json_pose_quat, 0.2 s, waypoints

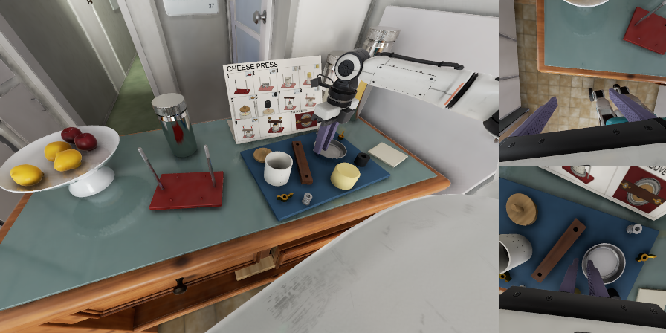R 417 -495 57, 0 0 -100, 0 -100 0, 22. L 347 272 229, 0 0 -100, 0 -100 0, 128. Base. Head -31 46. Camera 139 -41 455, 59 -36 -72, -52 -86 0
{"right": {"position": [0.417, -0.495, 0.057], "rotation": [0.000, -1.000, 0.000, 0.000], "gripper": 0.022}, "left": {"position": [0.347, 0.272, 0.229], "rotation": [0.000, 1.000, 0.001, 0.000], "gripper": 0.128}, "base": [0.000, 0.000, 0.000], "head": [-0.542, 0.804]}

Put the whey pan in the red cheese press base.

{"right": {"position": [0.417, -0.495, 0.034], "gripper": 0.015}, "left": {"position": [0.346, 0.272, 0.229]}, "base": [0.000, 0.000, -0.001]}
